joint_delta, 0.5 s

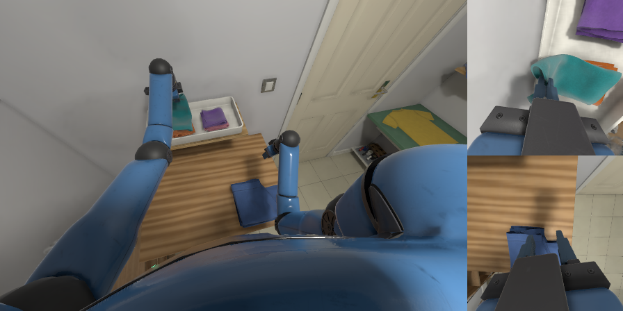R joints 19 4 117 10 -103 -25, 492 -316 1062, 34 6 -94, 17 -99 0, 45. L joints -11 60 55 -5 -87 -80, 810 88 1255, 48 0 -88, -88 0 -48, 5. Torso joints 837. Base. Camera 98 -18 1750, 53 -14 -84, -26 -97 0

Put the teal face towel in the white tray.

L495421649492451497498 B500500500
